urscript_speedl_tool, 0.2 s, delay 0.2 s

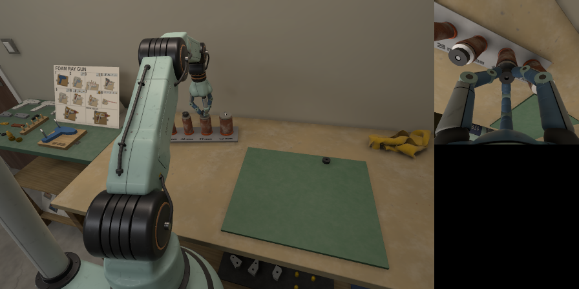R -107 541 920, 0 100 0, 98 0 -18, 21, tips 0 -18 146, 16 9 146, -17 9 146. Base. Camera 664, -6 62 78, 100 9 0

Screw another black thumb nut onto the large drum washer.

speedl(in_tool([-0.001, 0.003, 0.004, -0.02, 0.02, 2.03]), a=5)
rq_move(245)
set_thumb([0.000, 0.000, 0.000])
set_index([0.000, 0.000, 0.000])
set_middle([0.000, 0.000, 0.000])
set_base([0.000, 0.000, 0.00])
